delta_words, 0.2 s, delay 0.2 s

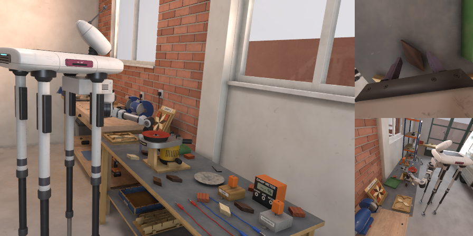R -178 614 1863, -7 98 18, 94 1 34, 64. Base. Camera 646, 2 19 98, 100 -9 0

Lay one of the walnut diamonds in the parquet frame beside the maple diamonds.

R right 0 tipaway 0 close 36 B500500500
